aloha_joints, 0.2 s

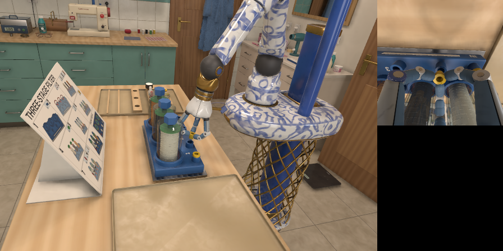R joints -50 27 -23 120 11 27 -40, 438 198 84, 17 -1 -99, 48 87 7, 19, tips 0 -20 132, 16 9 133, -13 7 131. Torso joints 592. Base. Camera 694 920 552, -28 -83 -49, -96 27 9
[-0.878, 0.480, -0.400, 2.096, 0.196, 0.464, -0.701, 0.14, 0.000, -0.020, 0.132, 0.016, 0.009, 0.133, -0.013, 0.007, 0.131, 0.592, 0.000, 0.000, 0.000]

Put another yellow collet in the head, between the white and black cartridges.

[-0.861, 0.501, -0.384, 2.086, 0.208, 0.443, -0.712, 0.03, 0.000, -0.016, 0.130, 0.012, 0.006, 0.130, -0.009, 0.003, 0.128, 0.592, 0.000, 0.000, 0.000]
